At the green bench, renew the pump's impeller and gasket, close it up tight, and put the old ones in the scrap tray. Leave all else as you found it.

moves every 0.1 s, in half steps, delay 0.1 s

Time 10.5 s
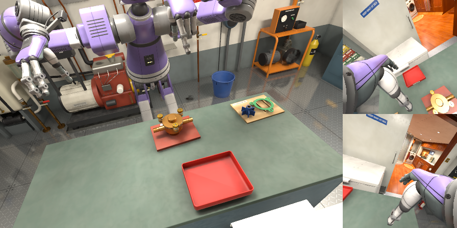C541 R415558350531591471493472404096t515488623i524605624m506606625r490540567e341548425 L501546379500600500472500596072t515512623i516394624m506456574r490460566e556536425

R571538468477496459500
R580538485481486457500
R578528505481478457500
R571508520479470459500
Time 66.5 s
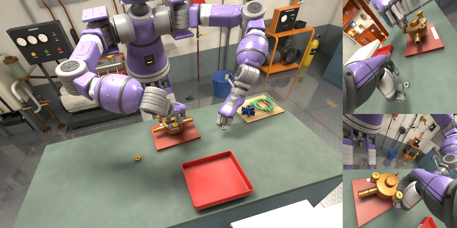C541 R489623373498600500564501577029t515525624i524569625m507569625r490541566e410563377 L542641387500600500569500572016t517475606i517431608m506456574r490460566e581556463

hold
R500500502498504498500
hold
hold
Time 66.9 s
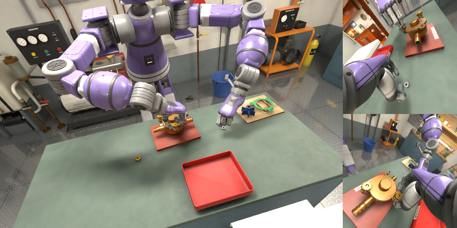C541 R489623373500600500585500553029t515525624i524569625m507569625r490541566e401562378 L543641387500600500569500572016t517475606i517431608m506457574r490460566e581556463

R500502500t500501500i500497500m500498500
Rt500504500i500495500m500495500
Ri500495500m500495500
R500500500500498500500t500504500i500494500m500495500
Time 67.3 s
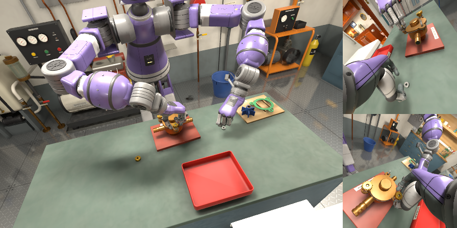C541 R489623373500600500585500553026t515526624i524566626m507567625r490541566e401562378 L543641387500600500569500572016t517475606i517431608m506456574r490460566e581556463

Rt500504500i500494500m500495500
Ri500494500m500499500
R500500498500498500500t500503499i500497499m500497499
R500500498500490500500t501512497i499494498m499494497r500500498
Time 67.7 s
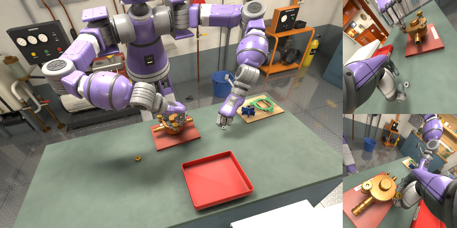C541 R489623373500600500584500554018t515529625i524561626m507564626r490541566e401562378 L543641387500600500569500572016t517475606i517431608m506456574r490460566e581556463

R500500498500454502500t501518494i498492496m499490496r500500497
R500500498500414502500t501514496i498493497m499493497
R500500500500390500500t500515496i498490497m500490497r500500497
R500500500500388500500t500516495i498489497m500489496r500500497
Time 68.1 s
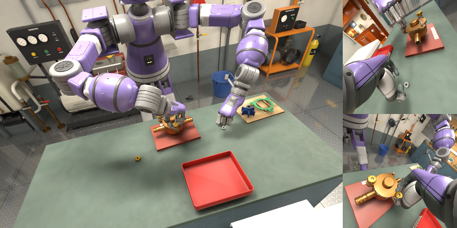C541 R489623373499600500554501584016t516531624i524562625m506563625r490541563e415564377 L543641387500600500569500572016t517475606i517431608m506456574r490460566e581556463

R500500500500386500500t500518494i498488496
R500500500500386502500t500520493i498488496m500489495r500501497
R500500500498386502500
R500500500498388502500r500501497e579478523
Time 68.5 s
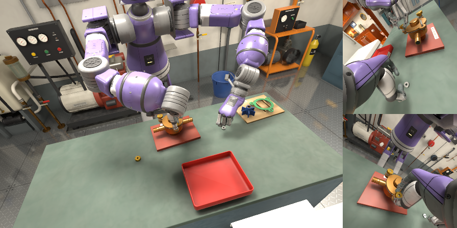C541 R489623373500600500475500597015t516531624i524560625m506562625r490541559e437563381 L543641387500600500569500572016t517475606i517431608m506457574r490460566e581556463

R500500500498384500500
R500500500498386500500
R500500500500386502500r500501498
R500500500500386502500e502494502
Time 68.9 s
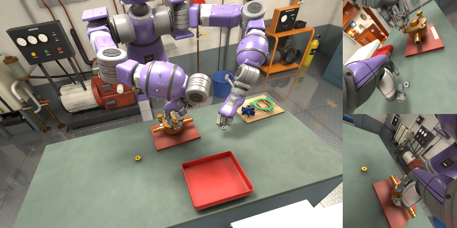C541 R489623373501600500417501556015t516531624i524560625m506562625r490542557e445559384 L543641387500600500569500572016t517475606i517431608m506457574r490460566e581557463

R500500500498386500500
R500500500498386500500
R500500500500386500500
R500500500500388500500
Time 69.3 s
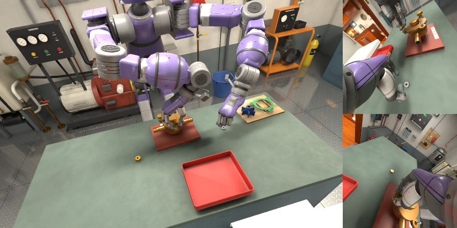C541 R489623373501600500403501476015t516530624i524560625m506562625r490543555e443555383 L543641387500600500569500572016t517475606i517431608m506456574r490460566e581556463

R500500500500390500500
R498500500500388500500
R498500500500388500500
R498500500500386502500t499521493i498490496m499490496
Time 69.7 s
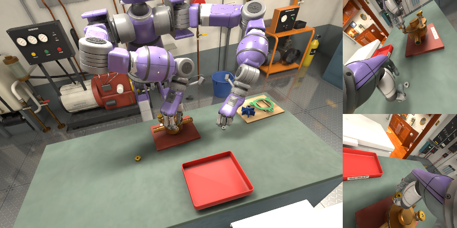C541 R489623373501600500461500408015t516530624i524560625m506562625r490543555e430545379 L543641387500600500569500572016t517475606i517431608m506457574r490460566e581556463

R498500500502388502500
R498500500502386500500
R498502500502388500500e404476499
R498502498500388500500
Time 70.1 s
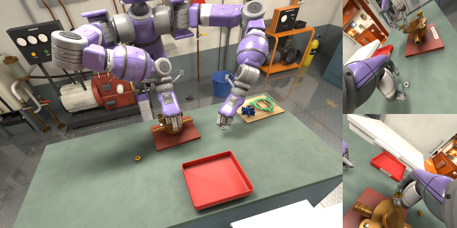C541 R489623373499600501532501405015t516531624i524560625m506562625r490543555e416541377 L543641387500600500569500572016t517475606i517431608m506457574r490460566e581556463

R498502500502390500500e446462510
R498502500502396500500
R498502498502434498500
R498500496
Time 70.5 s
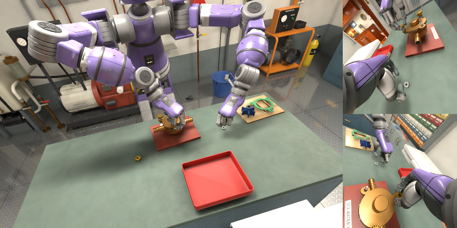C541 R489623373499600499593501464015t515531624i524561625m505563626r490543555e406531380 L543641386500600500569500572016t517475606i517431608m506456574r490460566e581556463

R500500496502498498500
hold
hold
R500502498500500502500t499516495i499491497m500491496
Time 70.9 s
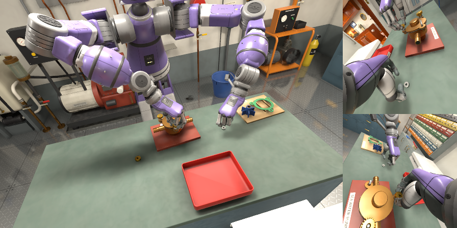C541 R489623373500600500595500468015t515531624i524561625m505563626r490543555e405531380 L542641387500600500569500572016t517475606i517431608m506457574r490460566e581556463

R500500498t500506498i499496499m500496499
R500500498500500500500t500499500i500501500m500501500e494508498
R500500498500508500500t500499500e482524495
R498502500502544500500t500499500i500502500m500502500e480548491 Le500498500
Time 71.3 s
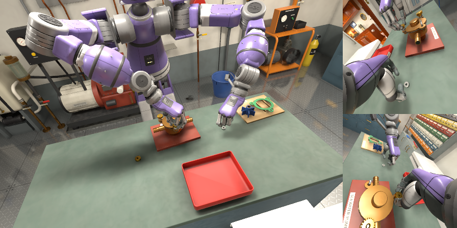C541 R489623373500600500595500468018t515529624i524562626m505564626r490543555e404532380 L543641387500600500569500572016t517475606i517431608m506456574r490460566e581556463

R498502498500584500500t500498500i500502500m500502500
R500500498498606500500t500495500i499506500m500505500r500500501
R502498498498612500500t500496500i499506499r500499505e564532490
R502498500498612500500i499505500m501503500
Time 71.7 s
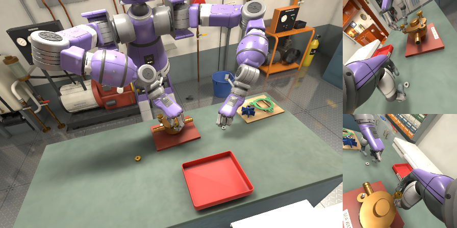C541 R489623373500600501559501419026t515526624i524567626m505568626r490543556e409543377 L542641386500600500569500572016t517475606i517431608m506456574r490460566e581556463

R502500500498614500500i500501500r500499505
R500500500500612500500r500499505
R500500500500614502500r500499505e592520513
R500500500500614502500r500499504
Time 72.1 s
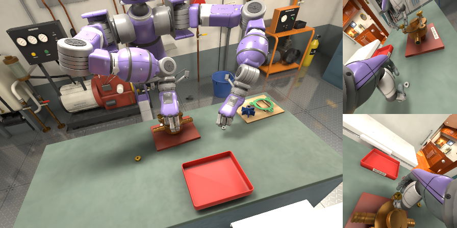C541 R489623373501600501480501402029t515525624i523569625m506569626r490541563e428549378 L543641387500600500569500572016t517475606i517431608m506457574r490460566e581556463

R502500502500612502500e581514521
R500502502500612502500e573496524
R500498500500610502500e559500522
R502498500500612500500e535542515
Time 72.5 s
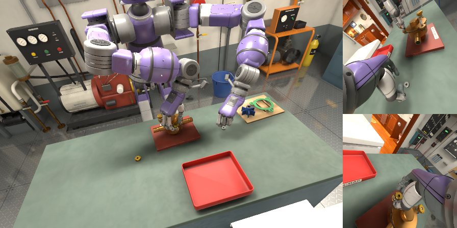C541 R489623373501600500414501448029t515525624i523569625m506569626r490540566e442550382 L543641387500600500569500572016t517475606i517431608m506457574r490460566e581556463

R502500500500614500500
R498504500500612500500
R500500500498612500500
R498500500498612500500
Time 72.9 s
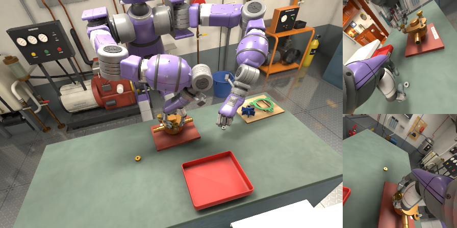C541 R489623373501600500404501529029t515525624i523569625m506569626r490540566e446560384 L543641387500600500569500572016t517475606i517431608m506456574r490460566e581556463

R498502498500612500500e476506491
R498502498500612500500e461492481
R500500498500610500500
R500498500500612500500
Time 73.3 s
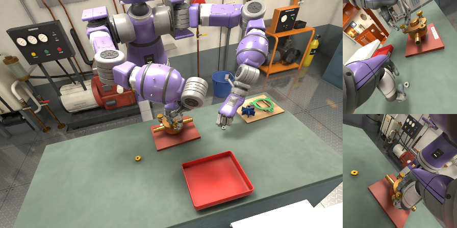C541 R489623373500600499447501585029t515525624i523569625m506569626r490540566e441560382 L543641386500600500569500572016t517475606i517431608m506457574r490460566e581556463

R500498500500612500500
R498500500500612498500
R498502500498614498500
R498500500500614498500
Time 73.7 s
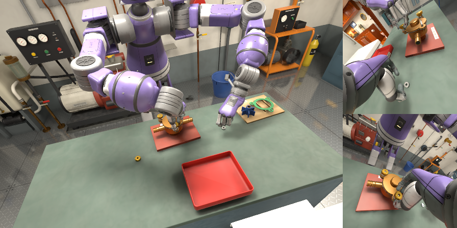C541 R489623373499600500537501593029t515525624i523569625m506569626r490540566e416561377 L543641386500600500569500572016t517475606i517431608m506456574r490460566e581556463

R500498502500608498500
R500498502500570498500
R500498504500528498500
hold
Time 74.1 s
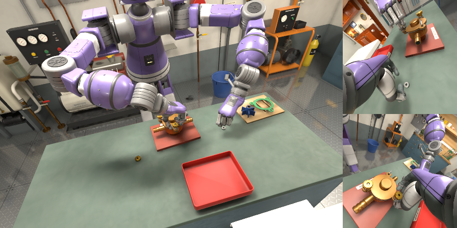C541 R489623373499600500585501553029t515525624i523569625m506569626r490540566e402559378 L542641387500600500569500572016t517475606i517431608m506457574r490460566e581556463

R500502500
Rt500502500i500498500m500497499
Rt500504500i500495500m500494499
Rt500504500i500495500m500494500
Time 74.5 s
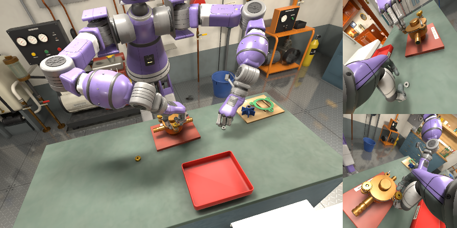C541 R489623373499600500585500553027t515526624i523568625m506568625r490540566e402559378 L543641387500600500569500572016t517475606i517431608m506457574r490460566e581556463

R500500500500498500500t500504500i500495500m500495500
Rt500504500i500495500m500495500
R500500500500498500500t500499500i500495500m500501500
Rt500502499i500498499m500498499
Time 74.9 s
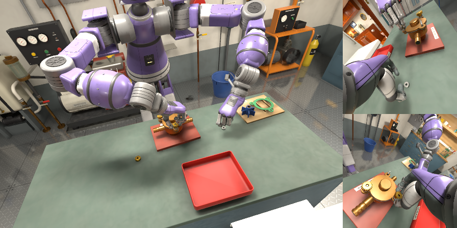C541 R489623373499600500584500554019t515529624i524563626m507563626r490540566e402559378 L543641387500600500569500572016t517475606i517431608m506457574r490460566e581556463

R500502500500498500500t501511497i499495498m499494497r500500498
R500502500500494500500t501516496i499494498m499492497r500500497
R500500500498458500500t501515496i499493498
R500500498498416500500r500500497
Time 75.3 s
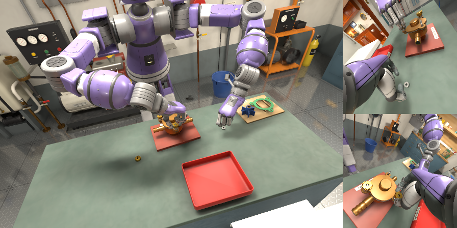C541 R489623373500600500583500556017t516530624i524561625m506562625r490540564e403559378 L543641387500600500569500572016t517475606i517431608m506457574r490460566e581556463

R500500498500392500500m500492497r500500497
R500500500500388500500t500515495i498491497m500491497
R500500500500386502500t500517494m500490496r500501497
R500500500500388502500t500520493i498490496m500490496
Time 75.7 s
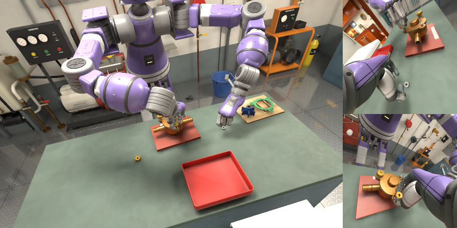C541 R489623373501600500518500598016t516531624i524561625m506562625r490540560e426562378 L543641386500600500569500572016t517475606i517431608m506457574r490460566e581556463

R500500500500384502500r500501497
R500500500498388502500
R500500500498388500500r500501498
R500500500498388500500
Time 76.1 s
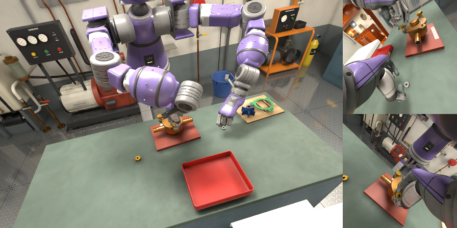C541 R489623373501600500447500585016t516531624i523561625m506562625r490542557e441561382 L543641386500600500569500572016t517475606i517431608m506456574r490460566e581556463

R500500500498386502500e520490509
R500500500498384502500
R500500500498386500500e488490492
R498500500498386500500
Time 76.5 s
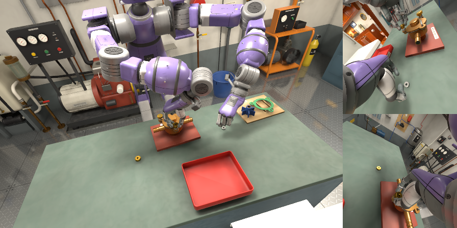C541 R489623373500600500400500509016t516531624i523561625m506562625r490542556e445557383 L543641387500600500569500572016t517475606i517431608m506457574r490460566e581556463

R498500500500388500500
R498500500500386500500
R498500500500388500500
R498500500500388500500t499520493i499491497r500501499
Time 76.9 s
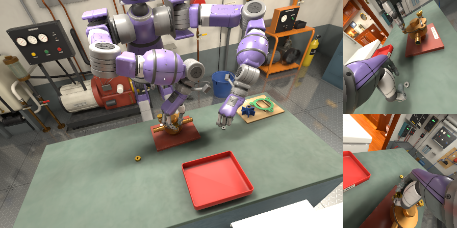C541 R489623373501600500420501441016t516530624i523561625m506562625r490542556e439552381 L543641387500600500569500572016t517475606i517431608m506457574r490460566e581556463

R498500500500388500500
R498500500500386500500
R498500498500388498500
R498502498502386498500
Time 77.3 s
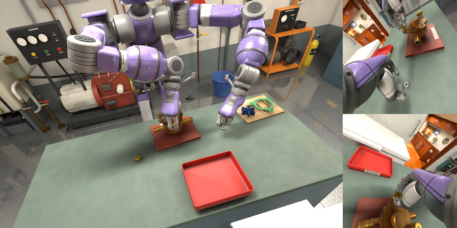C541 R489623373500600500489500401015t516531624i524561625m506562625r490543555e426545378 L543641387500600500569500572016t517475606i517431608m506456574r490460566e581556463

R498502500502388500500
R498502500500386500500
R496502500502390498500e436466510
R496502500502392498500
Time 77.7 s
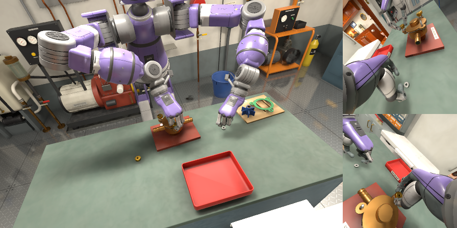C541 R489623373499600500573501432015t516531624i524561625m506562625r490543555e404538378 L543641387500600500569500572016t517475606i517431608m506456574r490460566e581556463

R498502498502430498500
R500500498502468498500
hold
hold
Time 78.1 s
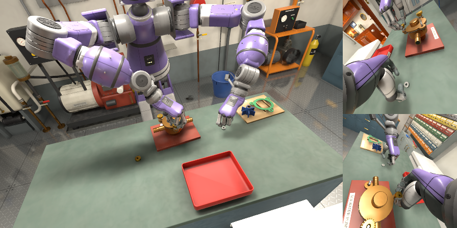C541 R489623373499600500595501468015t515531624i524561625m506562625r490543555e405532380 L543641387500600500569500572016t517475606i517431608m506457574r490460566e581556463

Rt499517495i498492498m500491497
Rt499507498i499497499m500496499
R500500498t500499500i500501500m500501500e492508498
R498500498500508500500t500499500e484524495
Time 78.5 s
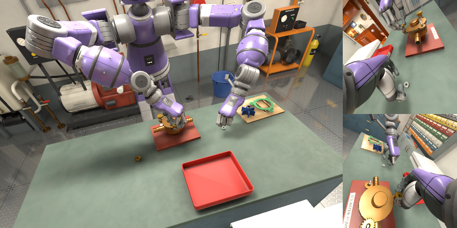C541 R489623373500600500595501468017t515530624i524562625m506563625r490543555e404532380 L543641387500600500569500572016t517475606i517431608m506457574r490460566e581556463

R498502500500542500500t500499500i500502500m500502500e484548493
R500502500500580500500t500498500i500502500m500502500
R500500498500604500500t500496500i500504500m500504500
R502498498498610500500t500497500e564534490
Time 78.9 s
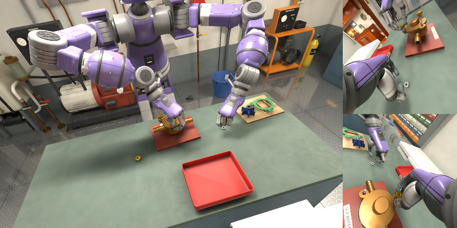C541 R489623373499600501569501428023t516527624i524565625m506566626r490543555e404542378 L542641387500600500569500572016t517475606i517431608m506457574r490460566e581556463

R502498500498614500500i500503500r500499501
R502500500498612500500t500499500r500499505
R500500500498614502500r500497506
R500502502500612502500r500497507e596518513
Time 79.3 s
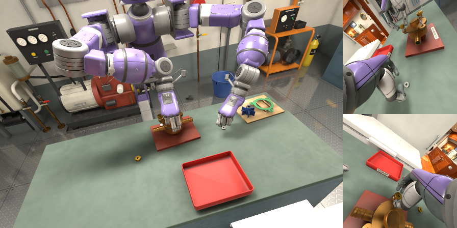C541 R489623373501600501492501400028t515525624i524568625m506569626r490542560e422549377 L543641387500600500569500572016t517475606i517431608m506457574r490460566e581556463

R500500502500612502500r500499505
R500500502500612502500r500500504e581508521
R500502502500610502500e573492524
R502498500500612500500e565490524
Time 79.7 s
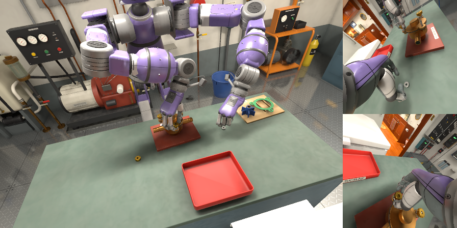C541 R489623373501600500422501438028t515525624i524568625m506569626r490540565e439550381 L543641386500600500569500572016t517475606i517431608m506457574r490460566e581556463

R502498500500614500500e537536515
R500498500500614500500
R498504500500610500500r500500501
R500500500500612500500
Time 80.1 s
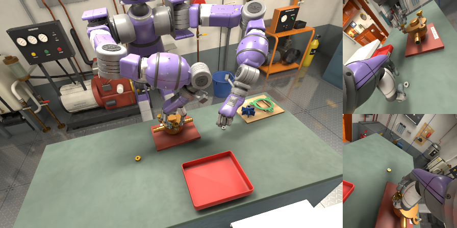C541 R489623373501600500400501506028t515525624i524568625m506569626r490540565e445556383 L543641387500600500569500572016t517475606i517431608m506457574r490460566e581556463

R498502500500612500500
R498500498500610500500e480506491
R500500498500612500500
R500500498498612500500
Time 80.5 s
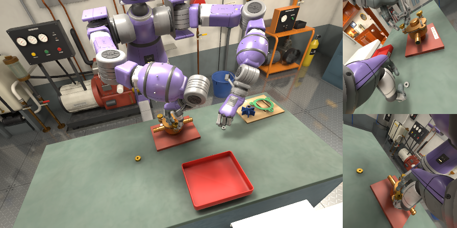C541 R489623373500600500438500578028t515525624i524568625m506569626r490540566e444561383 L543641387500600500569500572016t517475606i517431608m506457574r490460566e581556463

R500502500500610500500
R498500500500612500500
R498500500500614500500
R500500500500612498500
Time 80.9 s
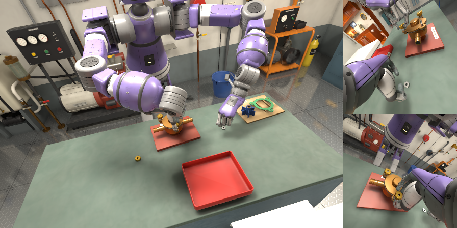C541 R489623373499600499515501599028t515525624i524568625m506569626r490540566e428563379 L543641386500600500569500572016t517475606i517431608m506457574r490460566e581556463

R500500500500614498500
R498500502498610498500
R498498502500574498500
R500498502500530496500
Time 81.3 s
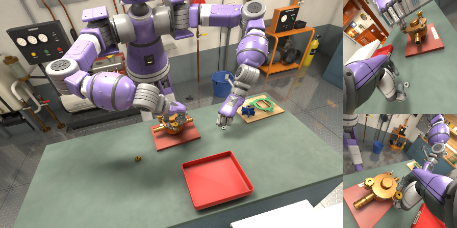C541 R489623373499600500581501559028t515525624i524568625m506569626r490540566e405562378 L542641387500600500569500572016t517475606i517431608m506457574r490460566e581556463

hold
hold
Rt500501500i500498500m500498499
Rt500504500i500495500m500494499
R500500500500498500500m500495500
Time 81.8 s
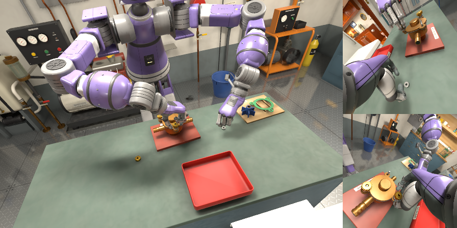C541 R489623373500600500585500553028t515525624i524568625m506568625r490540566e401561378 L543641387500600500569500572016t517475606i517431608m506457574r490460566e581556463

Rt500504500i500495500m500496500
Rt499503500i500495500m500496500
R500500500500498500500t499499500i500497500m500498500
Rt500507499i499497499m500497499r500500499
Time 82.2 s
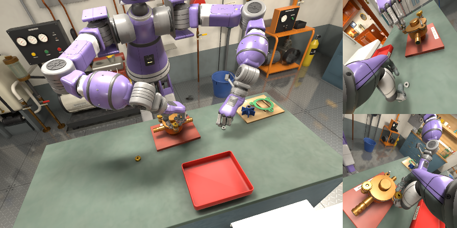C541 R489623373500600500584500554019t515528624i524562626m506563625r490540566e402561378 L543641387500600500569500572016t517475606i517431608m506456574r490460566e581556463

R500502500500490500500t501515495i498494497m500494497r500500497
R500502500500452502500t502522493i498491497m500491496
R500500500500412502500t502520493i498490497r500500497
R500500500500392500500t501519494i498488497m499489496r500500497
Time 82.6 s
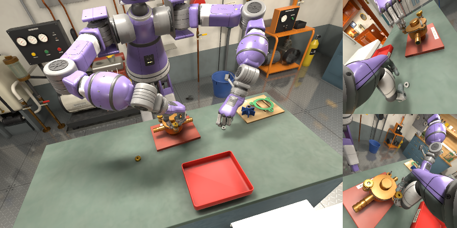C541 R489623373500600500575501566017t516531624i524563625m506563625r490540564e405562378 L542641387500600500569500572016t517475606i517431608m506457574r490460566e581556463

R500500500500386500500
R500500500500386500500r500500497
R500500500498386500500
R500500500498386502500t501520493m500491496r500501497
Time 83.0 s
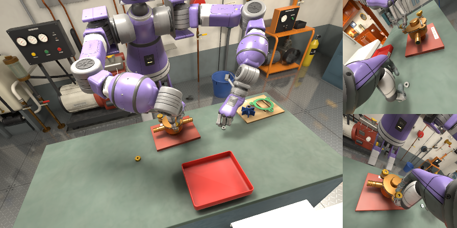C541 R489623373501600500495500600016t516530624i523561626m505561625r490540560e432563380 L543641387500600500569500572016t517475606i517431608m506456574r490460566e581556463

R500500500498386502500e581476525
R500500500498388502500
R500502500498388500500t501521493i499490496r500501498
R500502500498388500500e514492506
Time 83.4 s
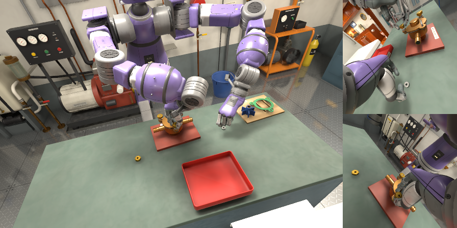C541 R489623373500600500430500571016t516530624i523561626m505561625r490541558e444559383 L543641386500600500569500572016t517475606i517431608m506457574r490460566e581556463

R498500500498388500500
R500500500498386500500e486484492
R500500498498384500500
R498500498500388500500
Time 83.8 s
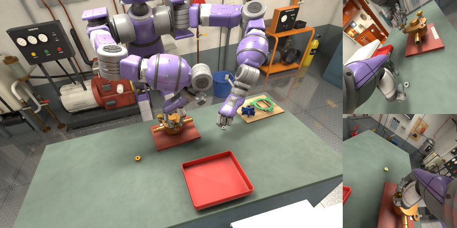C541 R489623373501600500401501487016t516530624i524561625m505561625r490542556e443555383 L543641387500600500569500572016t517475606i517431608m506457574r490460566e581556463

R498500500500386500500
R500502500500388500500
R500502500500386500500
R498500500500386500500
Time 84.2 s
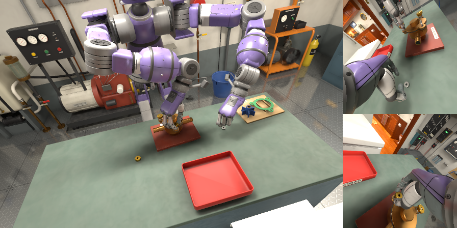C541 R489623373501600500435500424016t515530624i524560625m505561625r490542556e437549380 L543641387500600500569500572016t517475606i517431608m506457574r490460566e581556463

R498500500500388500500
R498502500500386500500
R498502500502386500500e406470495
R498500500502386500500
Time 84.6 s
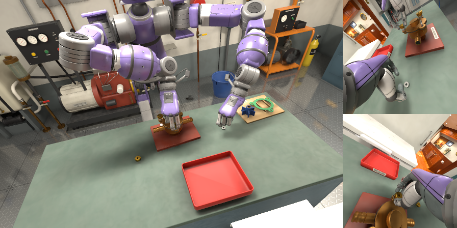C541 R489623373500600500512500401016t515530624i524560625m506561625r490542556e421542378 L543641387500600500569500572016t517475606i517431608m506457574r490460566e581556463

R498502498502388500500
R498502500502390500500e444464510
R498502500502396498500
R500500498502434498500
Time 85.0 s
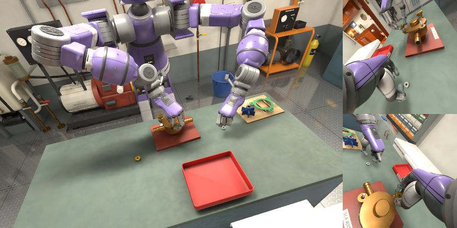C541 R489623373498600500581501442016t515531624i524561625m506562625r490542556e405536379 L542641387500600500569500572016t517475606i517431608m506456574r490460566e581556463

R500496496502474498500
R500494496e498496502
R500492498e492502500
R500492498t501517494i498492497m500491496r500501499e494502500
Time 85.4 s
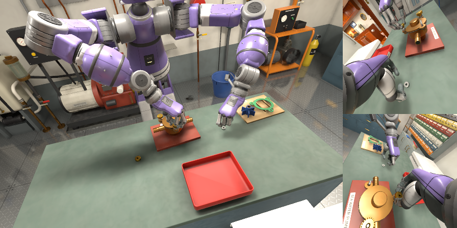C541 R489622373499600500595501468016t515531624i524561625m506562625r490542556e406530380 L543641386500600500569500572016t517475606i517431608m506457574r490460566e581556463

Rt501514496i498493498m500492497
R500502500500500500500
hold
hold
